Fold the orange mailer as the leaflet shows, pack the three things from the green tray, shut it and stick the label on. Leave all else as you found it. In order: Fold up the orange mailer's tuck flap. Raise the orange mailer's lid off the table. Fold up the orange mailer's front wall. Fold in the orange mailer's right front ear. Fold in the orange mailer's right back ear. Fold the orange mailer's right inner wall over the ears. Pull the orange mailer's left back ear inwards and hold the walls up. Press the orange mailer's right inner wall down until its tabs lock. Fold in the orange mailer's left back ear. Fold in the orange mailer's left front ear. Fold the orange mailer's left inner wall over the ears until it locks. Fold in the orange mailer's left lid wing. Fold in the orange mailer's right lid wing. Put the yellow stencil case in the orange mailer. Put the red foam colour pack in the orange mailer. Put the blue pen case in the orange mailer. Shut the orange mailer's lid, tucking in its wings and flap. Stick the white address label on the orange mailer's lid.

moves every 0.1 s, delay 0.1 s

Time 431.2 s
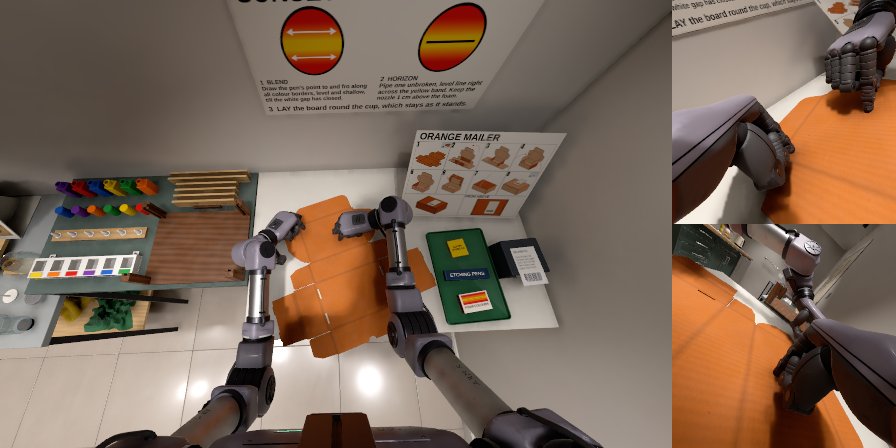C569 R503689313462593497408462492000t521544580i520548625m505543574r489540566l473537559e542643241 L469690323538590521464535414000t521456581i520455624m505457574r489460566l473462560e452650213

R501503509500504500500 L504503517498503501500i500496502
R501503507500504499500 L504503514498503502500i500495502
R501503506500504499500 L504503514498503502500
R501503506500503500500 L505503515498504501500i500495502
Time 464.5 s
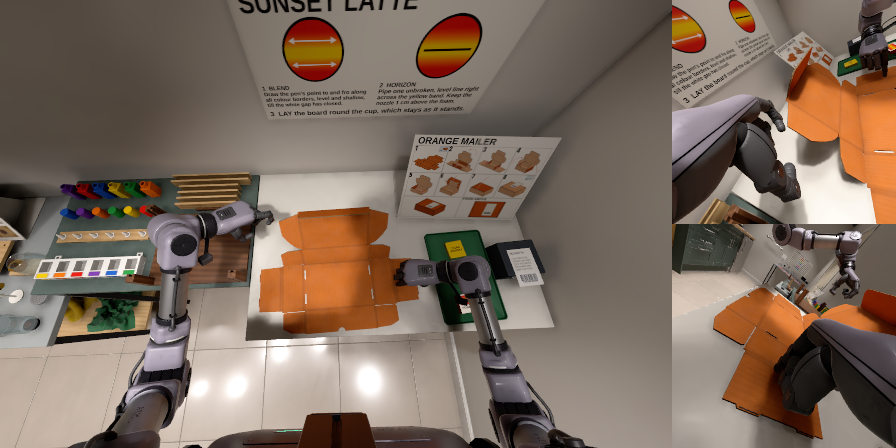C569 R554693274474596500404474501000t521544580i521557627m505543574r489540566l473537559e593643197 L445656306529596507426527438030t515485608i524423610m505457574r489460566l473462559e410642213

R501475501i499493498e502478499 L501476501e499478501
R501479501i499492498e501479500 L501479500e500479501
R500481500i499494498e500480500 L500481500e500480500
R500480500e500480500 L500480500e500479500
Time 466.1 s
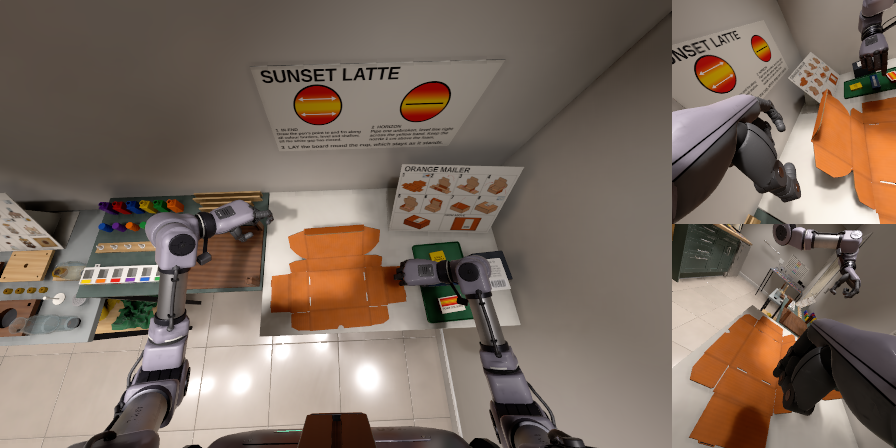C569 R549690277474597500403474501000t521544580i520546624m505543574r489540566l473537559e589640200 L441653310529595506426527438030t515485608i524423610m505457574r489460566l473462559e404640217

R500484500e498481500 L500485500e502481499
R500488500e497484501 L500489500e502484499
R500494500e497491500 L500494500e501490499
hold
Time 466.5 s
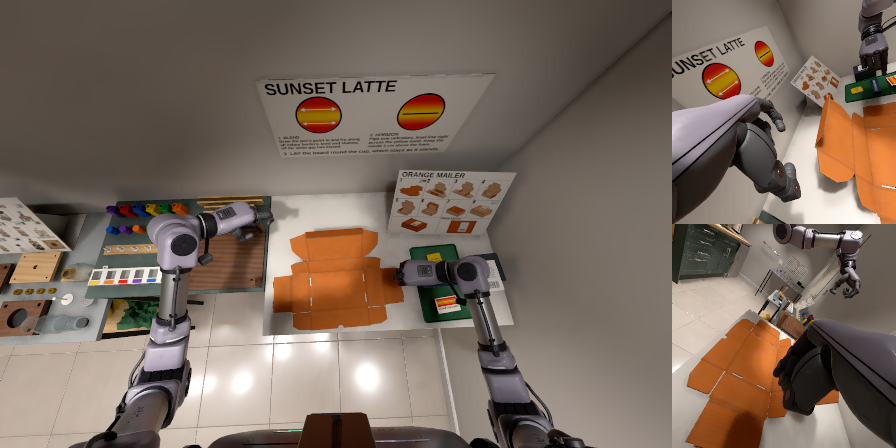C569 R552695273474597500403474501000t521544580i520546624m505543574r489540566l473537559e590644196 L444659306529595506426527438030t515485608i524423610m505457574r489460566l473462559e408644213

hold
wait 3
Lt506497502i500496501m500500501
Lt529480504i502481506m500499517r500501508l500500502
Lt547458495i504454500m500467547r500491534l500500516
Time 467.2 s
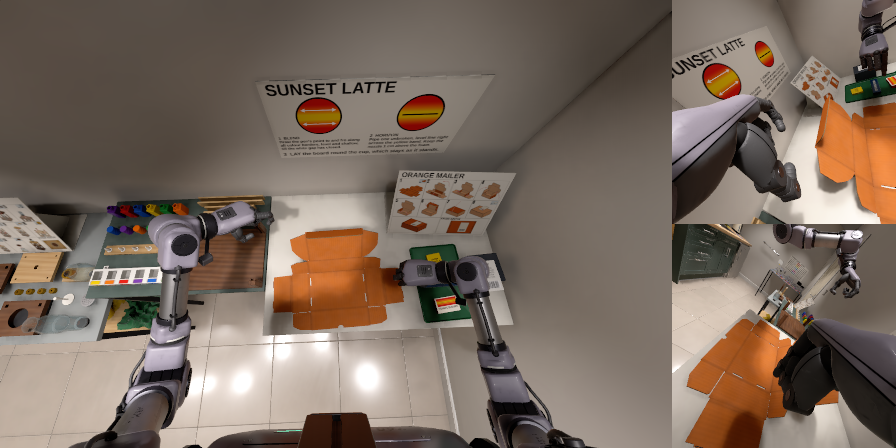C568 R553695277474597501403474502000t521544580i520546624m505543574r489540566l473537559e590644200 L445658311529595506425527439030t519483610i524420611m505457576r489460567l473462560e408644219

Lt544440478i505451493m500413540r496448552l495474541
Lt516435465i504463486m500396506r492407529l486430533
Lt493452471i502479485m500426479r492409495l483418505
Li501491492m500479488r496456485l489451490
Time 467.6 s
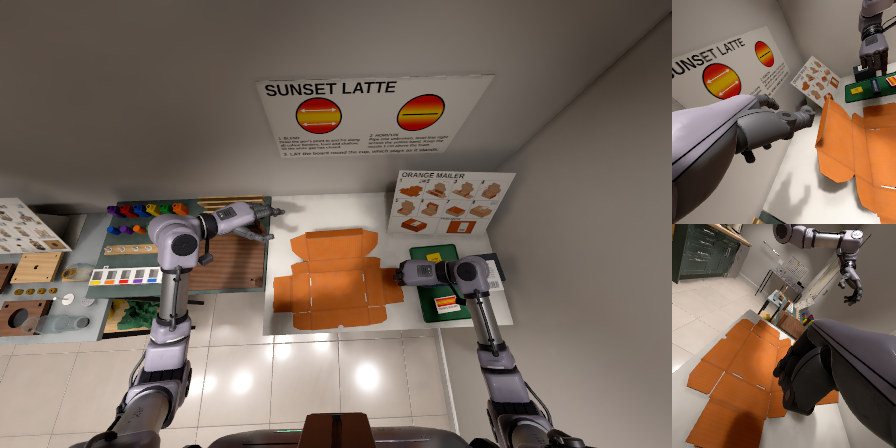C568 R553695277474597501403474502000t521544580i520546624m505543574r489540566l473537559e590644200 L445659311529595506425527439035t571414584i529365605m505362615r483388619l464415605e408644219

Lt493493497i500501502m500499499r499489492
Lt496506505i497526521m500523513r501508506l500500499
Lt493521511i494558529m500572512r505548515l505522511
Lt482534510i492578520m500596477r508587492l513561503
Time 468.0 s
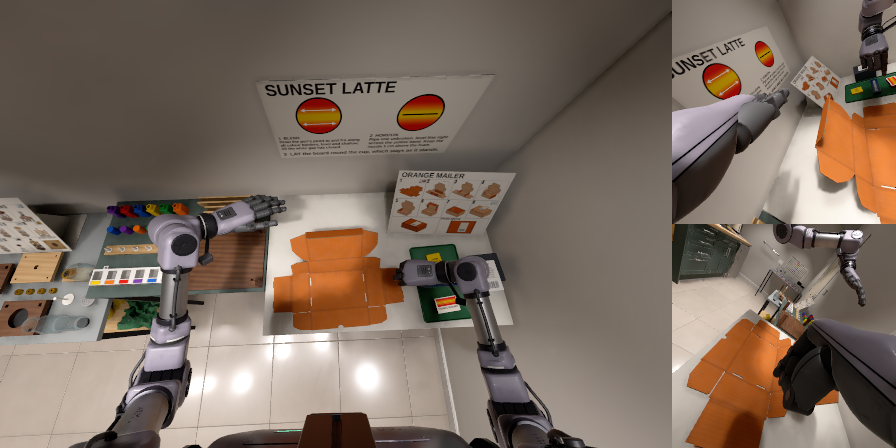C568 R553695277474597501403474502000t521544580i520546624m505543574r489540566l473537559e590644200 L445658311529595506425527439017t558403580i528375614m505368617r481369610l458386593e408644219

Lt471543502i494563505m500571456r506581455l515572477
Lt472536495m500529460r503543450l509549457
Lt481522494i499511498
Lt490511497i500502499m500502493r500501493
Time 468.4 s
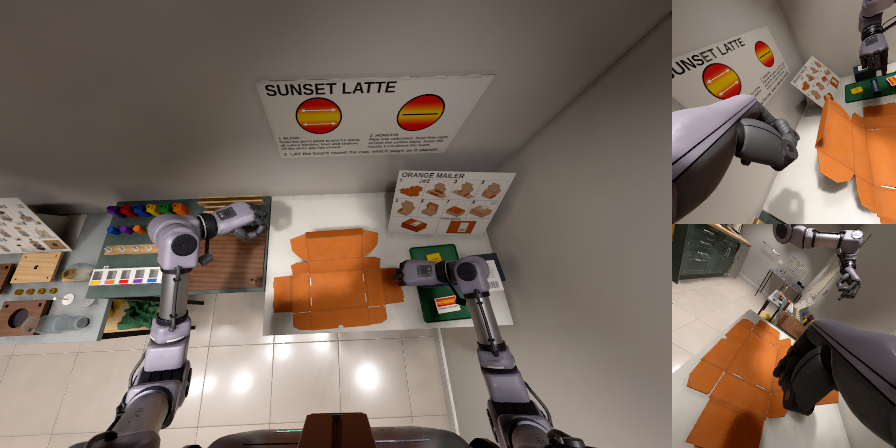C568 R553695277474597501403474502000t521544580i520546624m505543574r489540566l473537559e590644200 L445658311529595506425527439000t532445586i521448626m505455582r489459576l473461575e408644219

Lt495502497i500503499r500500496l500500496
Rt500500503i500505502 Lt499501498i500503499m500500497
Rt499498519i502521505 Lt499500498
Rt497480539i504538505 Lt499500498r500500499
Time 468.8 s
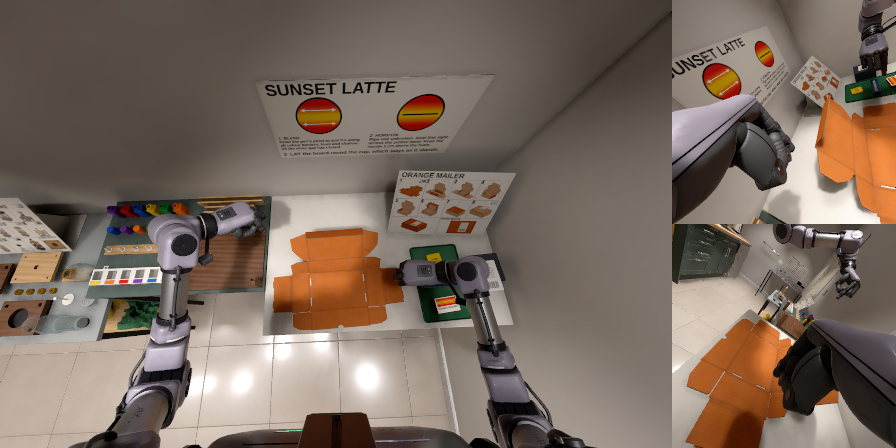C568 R553695277474597501403474502000t521544581i520547624m505543574r489540566l473537559e590644200 L445659311529595506425527439000t522456582i520453625m505456575r489460567l473463560e408644219

Rt495456539i504545501
Rt496448522i504539496
Rt498465505
Rt499484498
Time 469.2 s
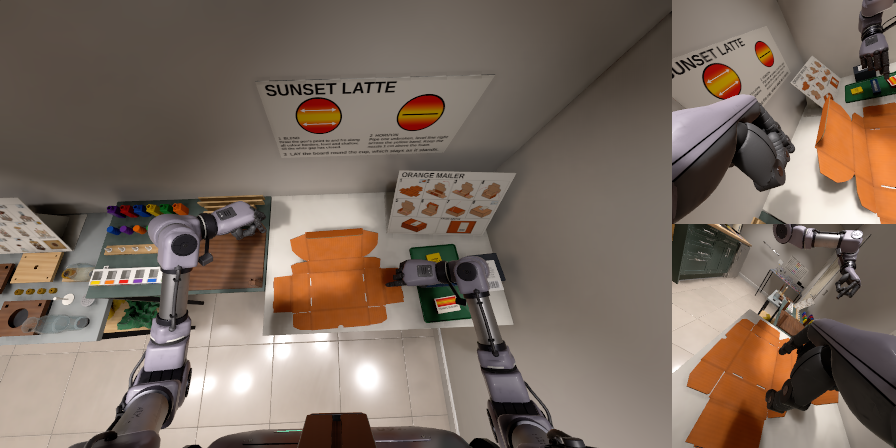C568 R553695277474597501403474502049t516505625i525594628m505543574r489540566l473537559e590644200 L445658311529595506425527439000t521456580i520454624m505456574r489460566l473463560e408644219

Rt500495499
Rt500497499
R499501499t500502500i500499500 L500502499500501500500
R496505495499504501500t500506501i500495500 L500514496502507498500
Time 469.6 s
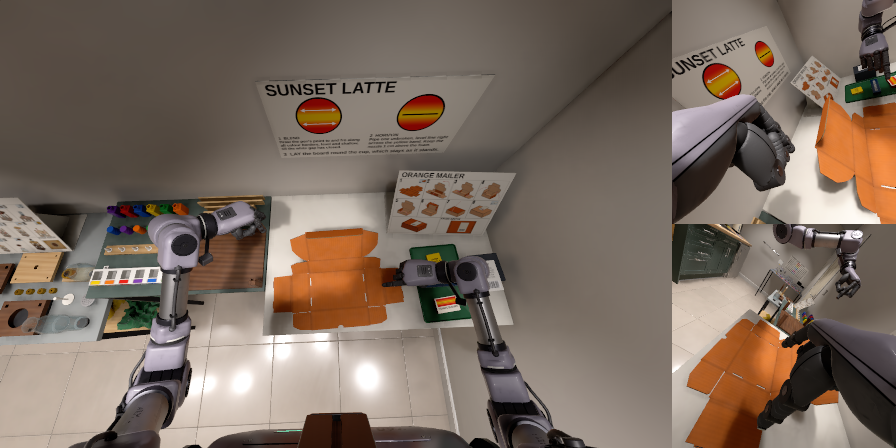C568 R553695277474597501403474502070t515488623i526603625m505543574r489540566l473537559e590644200 L445659311529595506425527439000t521456580i520454624m505456574r489460566l473463560e408644219

R492509490498508502500t500509501i499492500 L500528493505514497500
R490511488498510502500t500510501i500493499 L500535491506517497500
R490511488499510502500t500510498 L500534492507516497500
R490511488499510502500t500511493i500495497 L501535489507516497500
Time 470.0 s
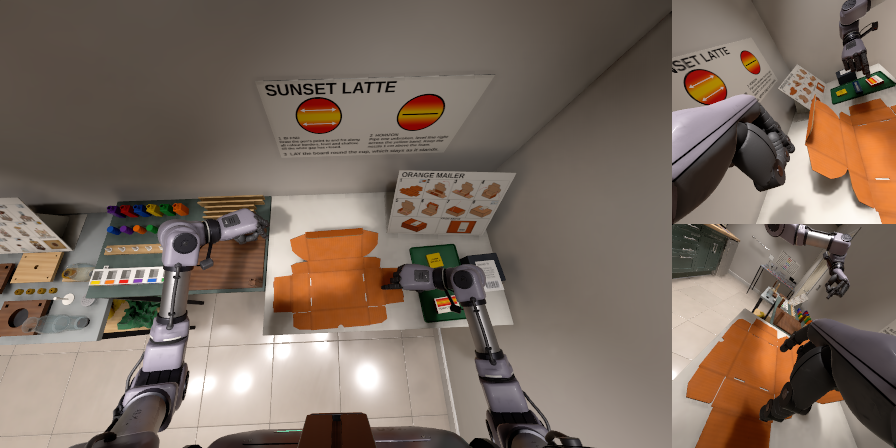C568 R550698274472596501405472512055t515498624i525593627m505543574r489540566l473537559e588644195 L445668309533594506417532454000t521456580i520454624m505456574r489460566l473463560e407643218

R490511488498510502500t500511488i500493493 L501537483506517498500
R490511488498510503500t500510486i499491488 L501537475505515498500
R490511489499510502500t500504493i500492488 L502534468504511498500
R489512487498510502500t500502495i500496493 L503532459503507499500
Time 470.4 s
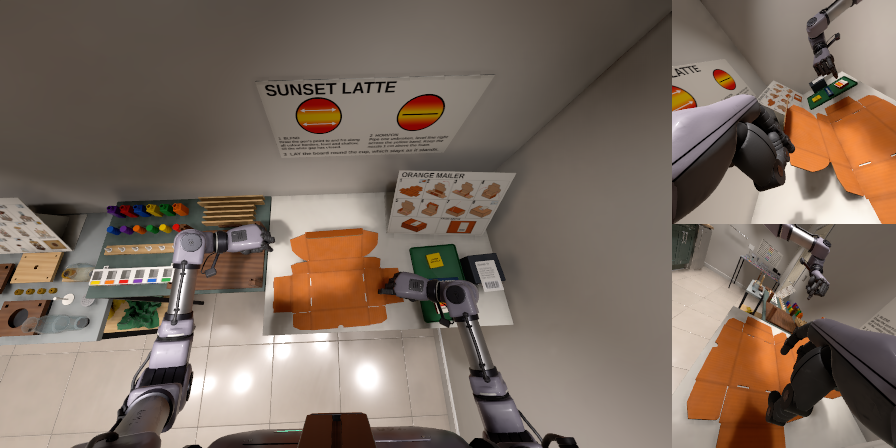C568 R545704268469595503409469529033t516514611i524581616m505543574r489540566l473537559e583644184 L446686300539592507410540480000t521456580i520454624m505456574r489460566l473463560e409645214

R490511487498510502500t500502499i500499500 L504528456501504500500
R490511488499510502500t500506498i500496501m500500498r500500498l500500499 L507526457500502500500
R490511489499510502500t500500499i500499498m500500499r500500499l500500501 L512526459
R490511488498510502500t500499500m500500501l500500501 L519529466500500499500
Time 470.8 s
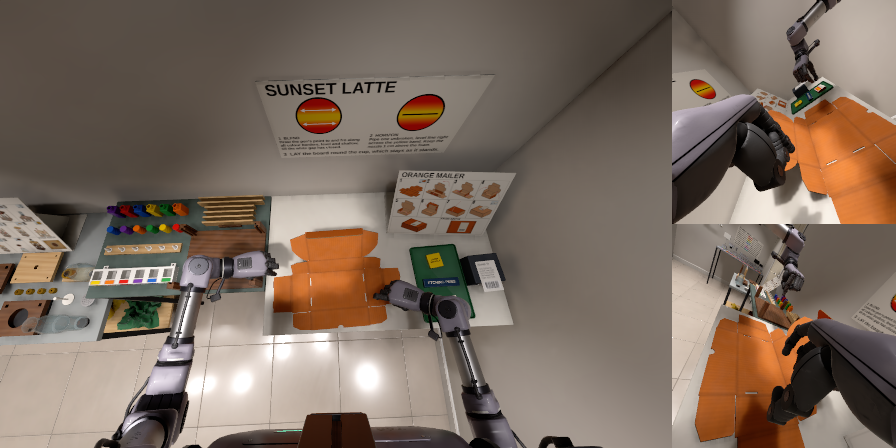C568 R540708263467594506416467543028t516518608i524577613m505544573r489540565l473537559e577643177 L449698281540591506410540486000t521456580i520454624m505456574r489460566l473463560e410645199

R490511488498510502500m500500501r500500501 L527533475
R491511489499510502500i500500499 L532534486500500499500
R490511489499510502500t500499500 L536534494500500499500
R490512488498509502500 L538533499500500499500
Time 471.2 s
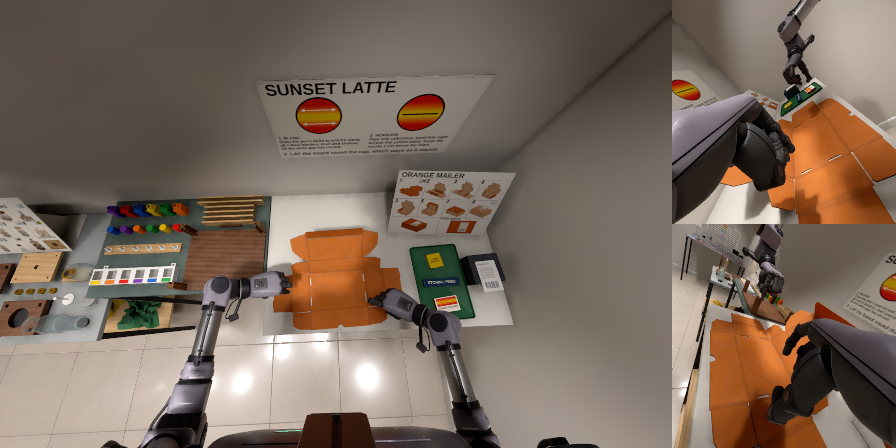C568 R536713258465593509424466556030t516516609i524577610m505544574r489540566l473537560e570641170 L461713272542591506410542486000t521456580i520454624m505456574r489460566l473463560e426649195

R490513488498509502500 L540532502500500499500
R490512488499510502500 L542530505501500498500
R490512488499510502500 L543527507501500498500
R490513488498510503500 L544521509502500498500
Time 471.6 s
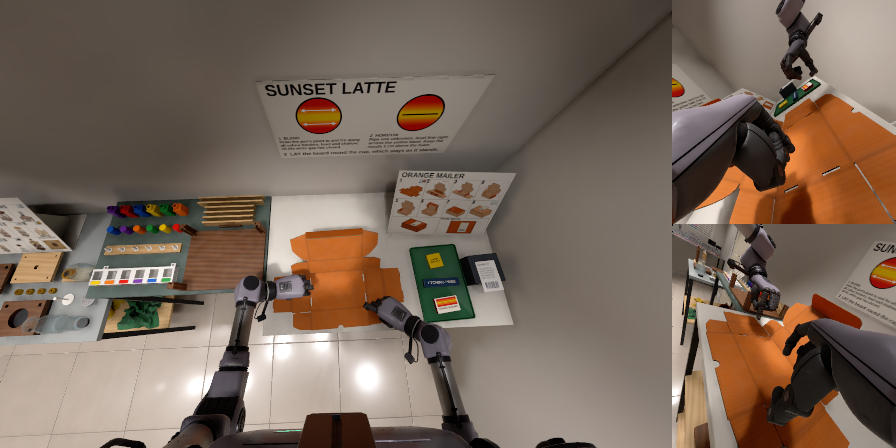C568 R532718254463592511433465565030t516515608i524577610m505544574r489540566l473537560e565640166 L476725273544589507412545486000t521456580i520454624m505456574r489460566l473463560e439652201

R489514489498510503500 L545517513504500498500
R489515488498510502500 L540519515507500498500
R490515488498510502500 L529522514509500498500
R490519488498509502500 L515520508
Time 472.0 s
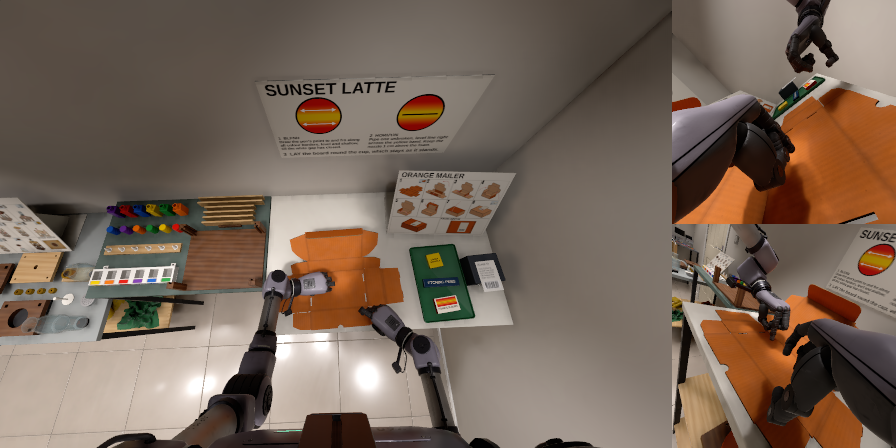C568 R527724249462591514445465576030t516515608i524577610m505544574r489540566l473537560e558638163 L495734278548587512413549489000t521456580i520454624m505456574r489460566l473463560e451652212

R492524490499508502500 L505516503502500500500
R495526495 L499514500
R498526498 L499514500
R501516500 L500514500i500499500
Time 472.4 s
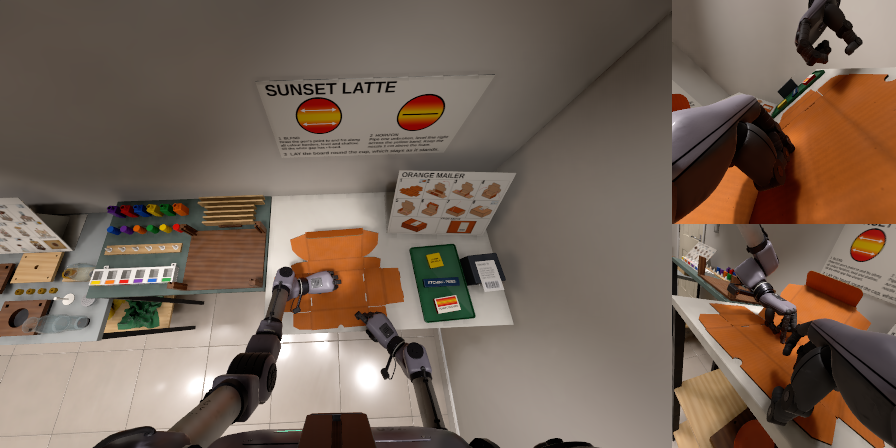C568 R524734245461590517455465582030t516515608i524577610m505544574r489540566l473537560e556639164 L499740280549585516414551492000t521456580i520453625m505456574r489460566l473463560e452651221

hold
R503500500
L502513499501499502500
hold
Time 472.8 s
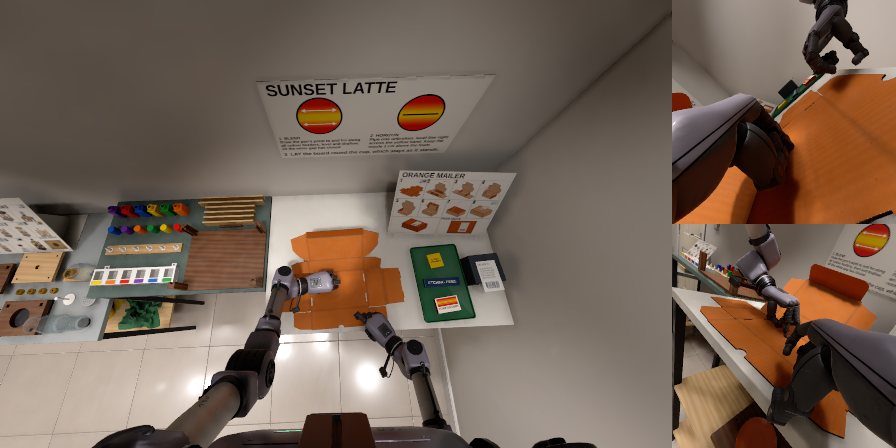C568 R524738245461590517454465582030t516515608i524577610m505544574r489540566l473537560e557641167 L499741280551585515415552492000t521456580i521450625m505456574r489460566l473463560e451651223

Li500502499
Li500503499
hold
R502499500
R503499500 Li500504499
hold
Li500505498
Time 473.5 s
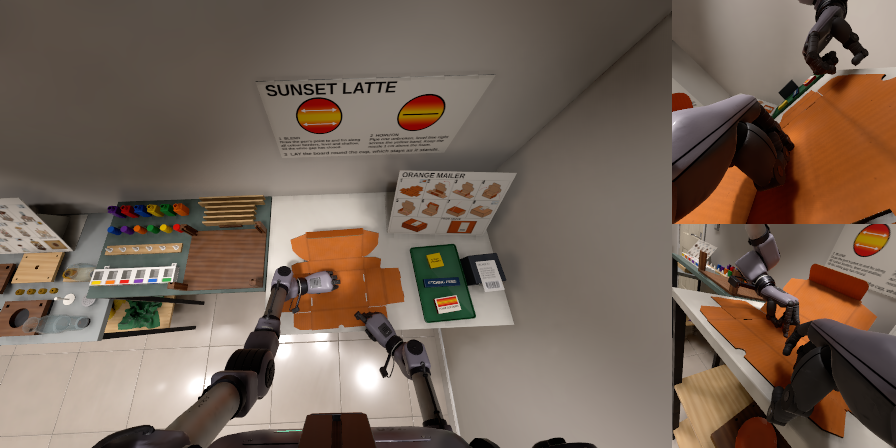C568 R524738245461590517454465582030t516515608i524577610m505544574r489540566l473537560e557641167 L498740280551585516415552492000t521456580i521450625m505456574r489460566l473463560e451651223

Li499507498
Li499509496
R502499500 Li499508497
R501499499
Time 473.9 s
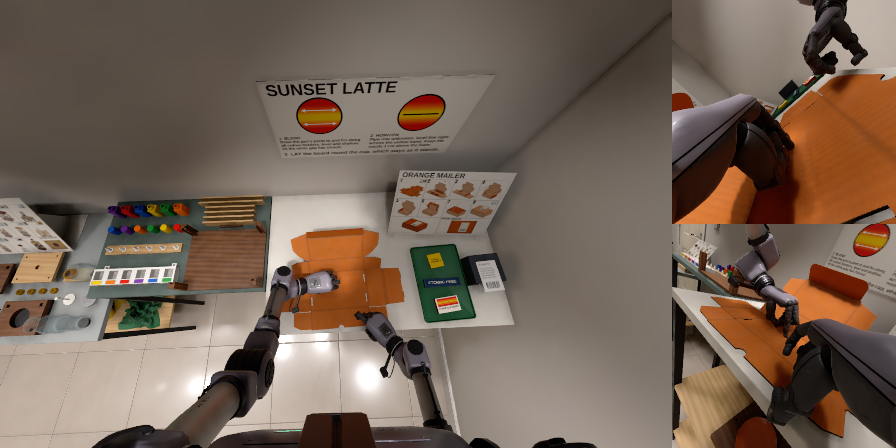C568 R524738245461590517454465582030t516515608i524577610m505544574r489540566l473537560e557641167 L498740280551585516415553492000t521456580i521448626m505456574r489460566l473463560e451651223

R500504500 Li499508497
R501512502 Li499509497
R502514505 Li499510496
R502507505 Li499511496
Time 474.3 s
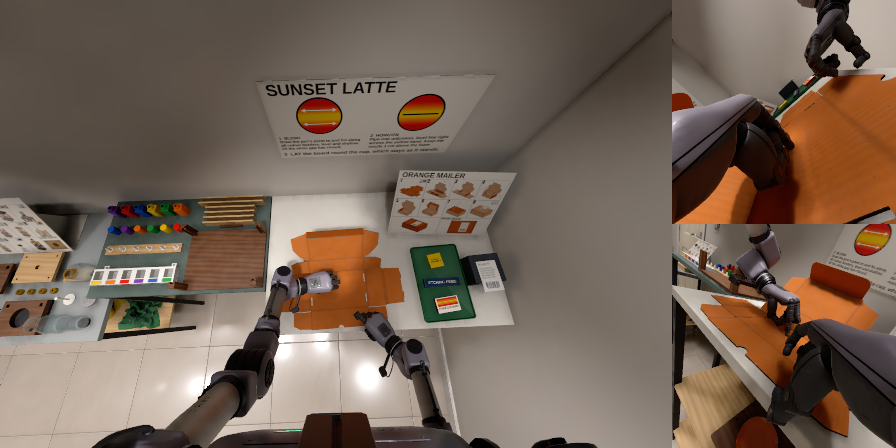C568 R523741245461590517454465582030t516515608i524577610m505544574r489540566l473537560e557642169 L498740280551585515415553492000t521456580i521448626m505456574r489460566l473463560e451651223

R501504506 Li499513495
R500504508t496499501 Li499513495
R499504509
R499504509t494499501 Li499512495
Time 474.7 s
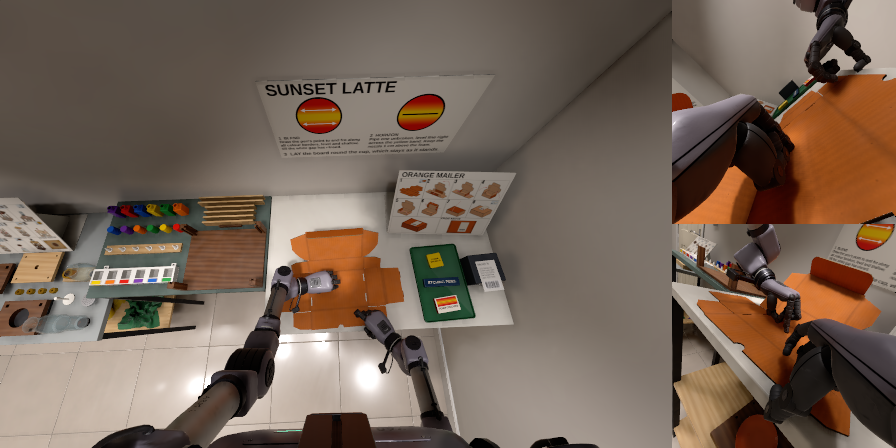C568 R524742247462591515454467583030t520516608i524577610m505544574r489540566l473537560e556643171 L499740280551585516415553492000t521456580i520452625m505456574r489460566l473463560e451651223

R499504511
R499504512t493499501
R499504510t492499501
R498504509503500501500 Li499512494
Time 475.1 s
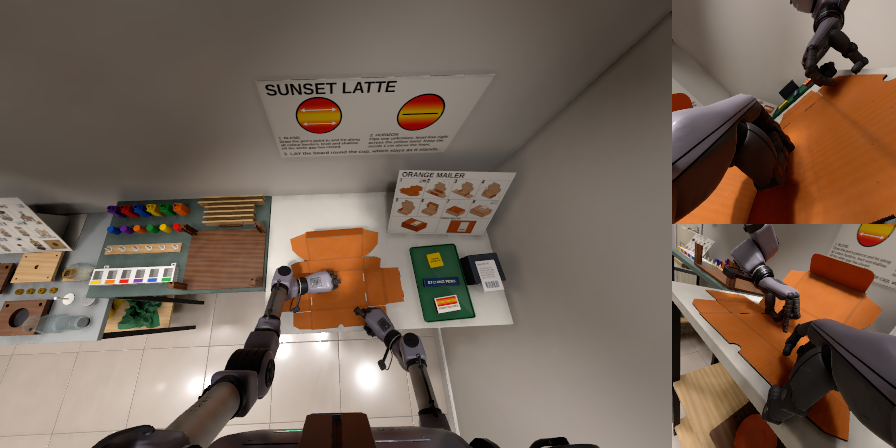C568 R524741249462591514455468583031t521515608i524577610m505544574r489540566l473537560e556643172 L499740280551585516415553492000t521456580i520452625m505456574r489460566l473463560e451651223

hold
R499504509t490501500
Li499511495
R499503509t489501500 Li499510496
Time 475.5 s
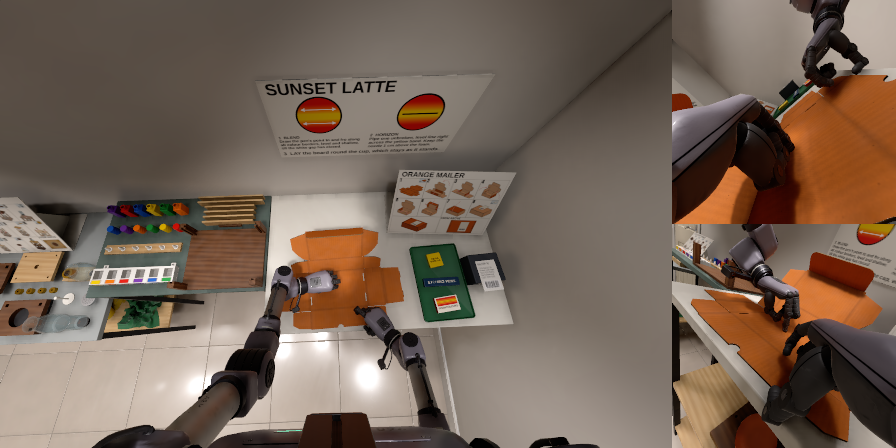C568 R524741249462591514455468584032t520514609i524577610m505544574r489540566l473537560e555643172 L499740280551584516415553492000t521456580i521451625m505456574r489460566l473463560e451651223

R499502509t488502500
R499501509t488502500 Li499512495
R500500510t487503500 Li499515493
R500499510t487503499 Li499516493
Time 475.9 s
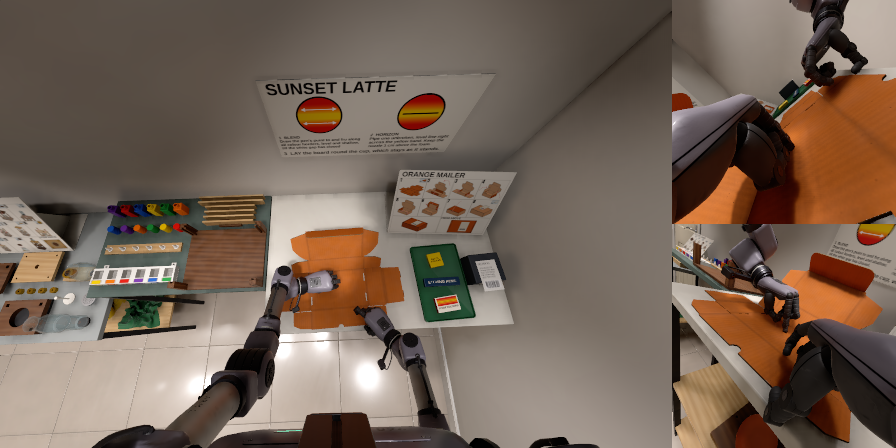C568 R523741249462591514455468584032t518514609i524577610m505544574r489540566l473537560e555643172 L499740280551585516415553492000t521456580i521450625m505456574r489460566l473463560e451651223

R500498509
R500497507t492504499 Li499516492
R501495507
R501492509t496505499 Li499517492
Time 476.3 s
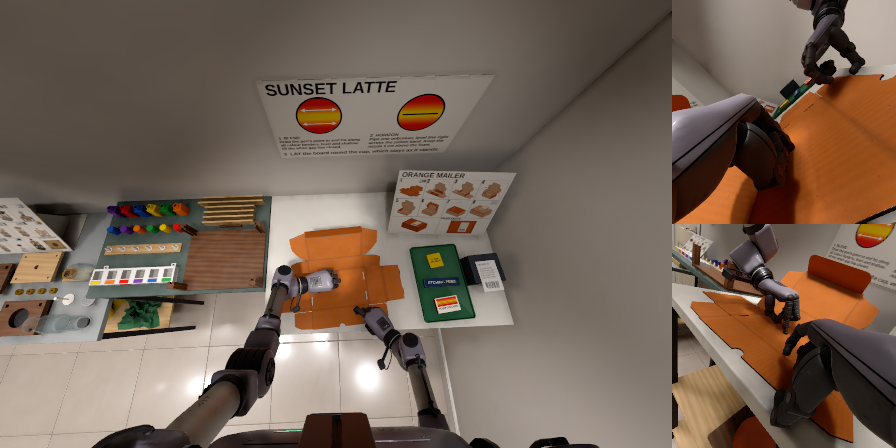C568 R523740250462591516455467583032t510514609i524577610m505544574r489540566l473537560e555643171 L499740281551584517415553492000t521456580i521451625m505456574r489460566l473463560e451651223

R500490509t497505498
R499488510
R499487511t499507497
R499486512t500507497 Li499517492
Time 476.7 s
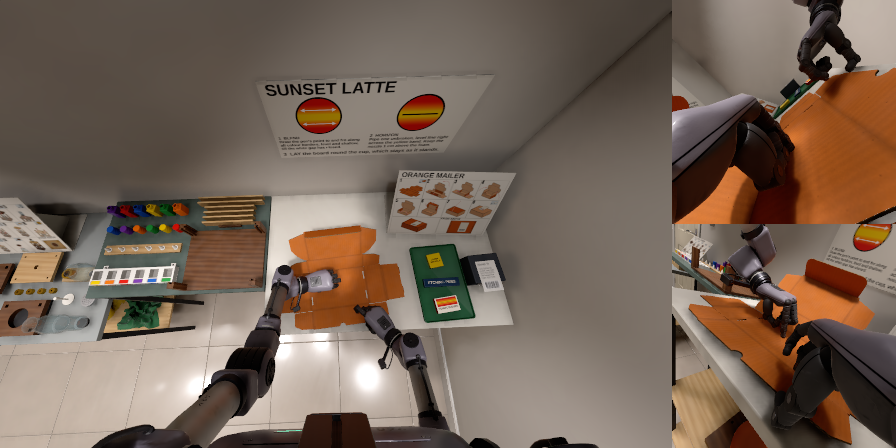C568 R524737251461591516455467583033t510513610i524577610m505544574r489540566l473537560e555642170 L499740282551584517415553492000t521456580i520452625m505456574r489460566l473463560e451650223

R498486514t500508496
R498486516t501508496
R497488518t501508496
R495491520
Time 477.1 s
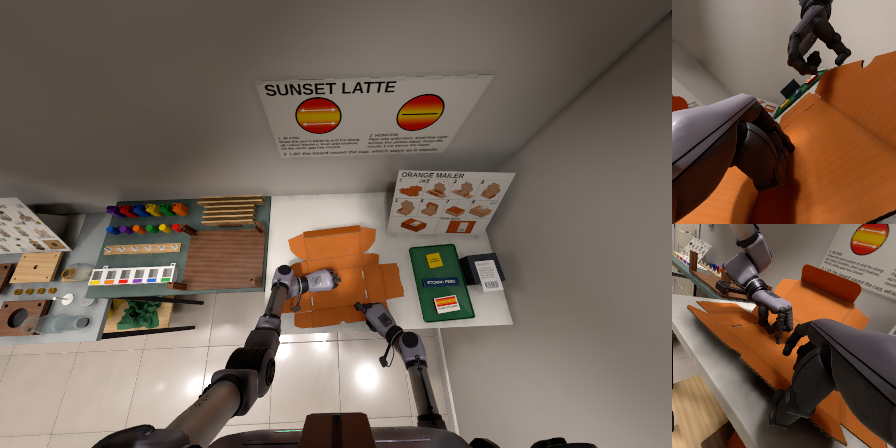C568 R524731254462591516455467583030t514515608i524577610m505544574r489540566l473537560e553641168 L500740282551584517415553492000t521456580i520453624m505456574r489460566l473463560e451650224

R494494521t499505498
R493497519
Rt498501500 Li499514493
R494505507t498500500
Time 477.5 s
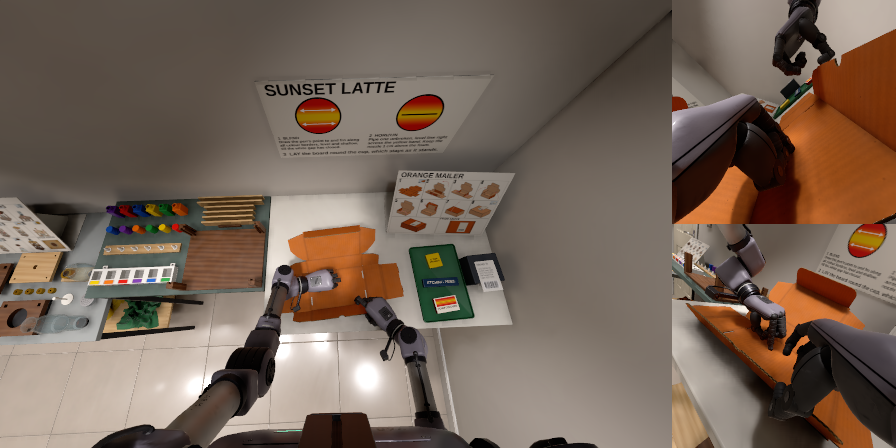C568 R524728258462591516455467583025t516521606i524577610m505544574r489540566l473537560e551642169 L500740282551584517415553492000t521456580i520454624m505456574r489460566l473463560e451650224

Rt498498501
Rt498497502
R495504499502499501500t497496502
R496501489502496501500t497496502
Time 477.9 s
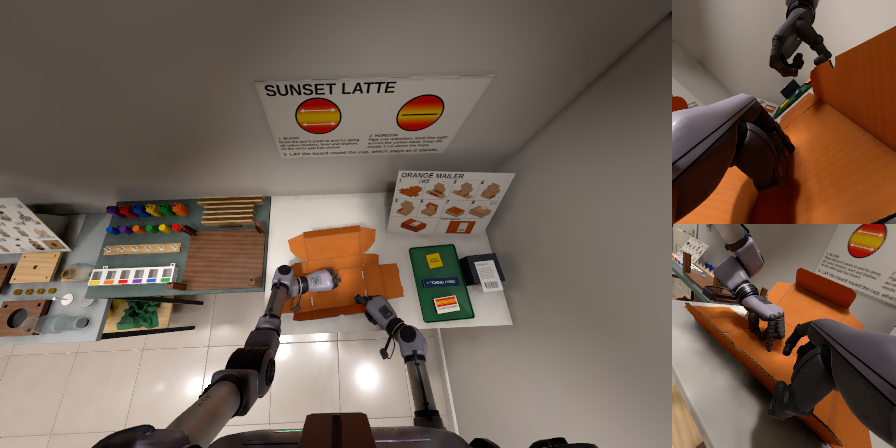C568 R524727258462591516454467582026t516520606i524577610m505544574r489540566l473537560e551642169 L500740282551584517415553492000t521456580i520453624m505456574r489460566l473463560e451651223

R498505479501496501500t497495502
R503516471500498501500t500497501
R504526475t502498501
R502531489
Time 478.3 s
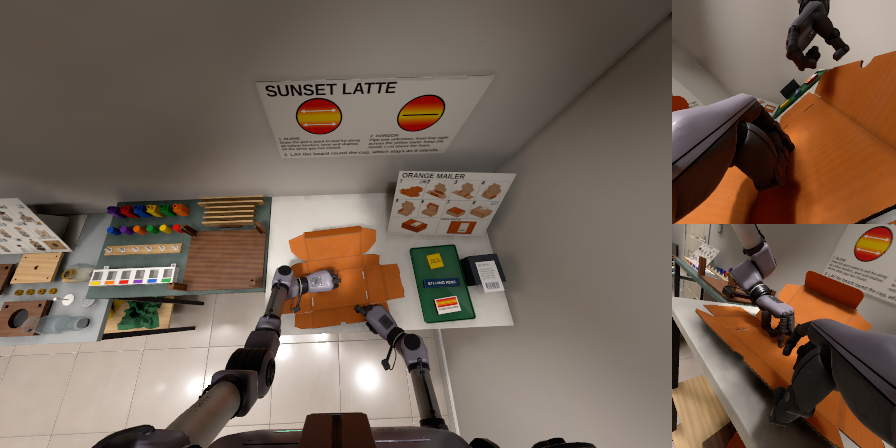C568 R524734249461591515451466580030t514515608i524577610m505544574r489540566l473537560e555641167 L499740282551584517415553492000t521456580i521451625m505456574r489460566l473463560e451651223

R500524504 Li499517491
R499511513
R498496518499498500500 L499514493i499518491
R498482518498495500500
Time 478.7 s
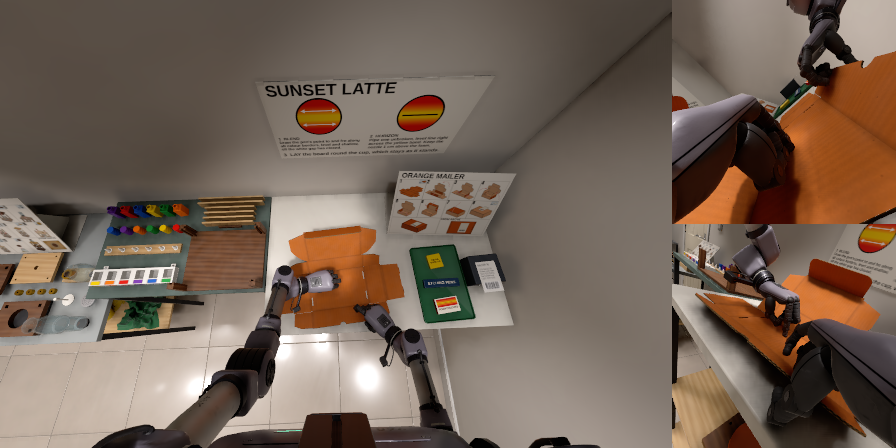C568 R523739254460591515451466580030t515515608i524577610m505544574r489540566l473537560e556645174 L500740282551584517415553492000t521456580i520452625m505456574r489460566l473463560e451651223

R499476518497491500500
R499480517495487499500
R499484519495484499500 Li499518491
R498489522496483499500t499502499 Li499519491
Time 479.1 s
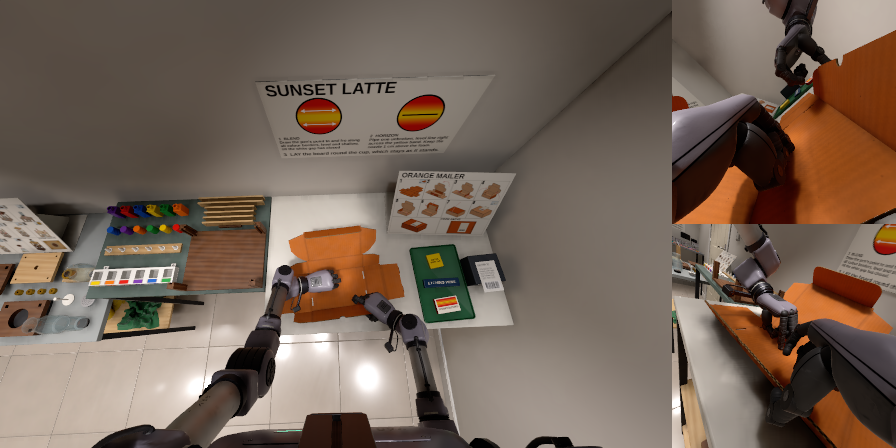C568 R523731260459591504439470573032t517514609i524577610m505544574r489540566l473537560e555646177 L500740282551584517415553492000t521456580i520452625m505456574r489460566l473463560e451651223

R498494526497485498500
R496499530498490498500t497503498
R496507531498494499500
R496515532t496502498 Li499517491
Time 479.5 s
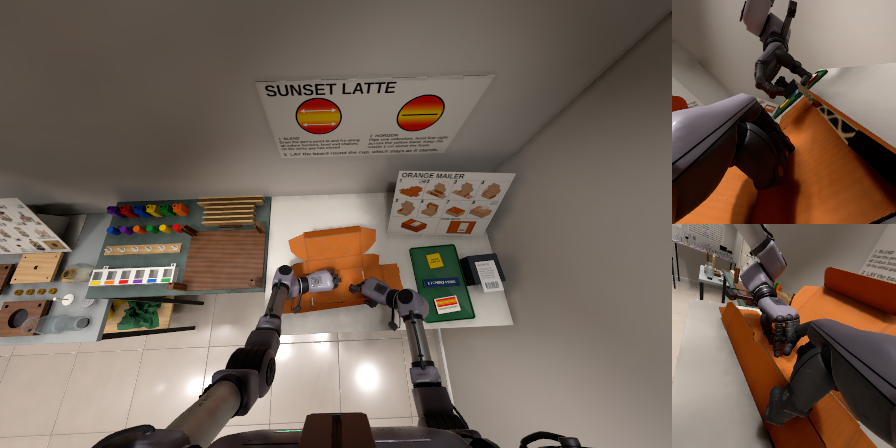C568 R521730271461592493426474562031t518515609i524577610m505544574r489540566l473537560e554650191 L500740282551584517415553492000t521456580i520454624m505456574r489460566l473463560e451651223

R497515525
R498508511t495501499
R498500500t493501499 Li499515492
R499491489t490502499
